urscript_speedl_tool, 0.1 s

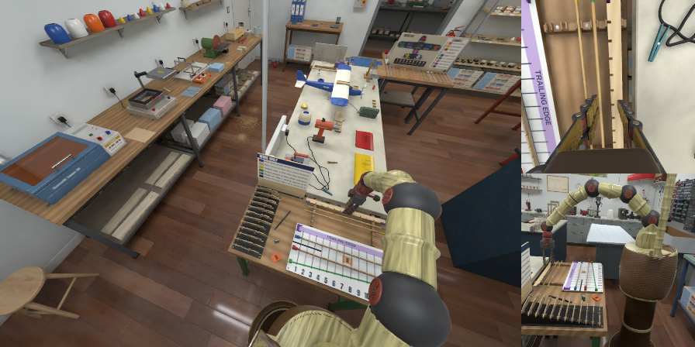R 505 951 491, 0 100 -1, 34 1 94, 37. Base. Camera 1040, 0 78 62, 100 0 0

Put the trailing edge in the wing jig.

speedl(in_tool([-0.004, 0.038, 0.036, 0.00, 0.00, 0.00]), a=5)
rq_move(184)
set_base([0.000, 0.000, 0.00])
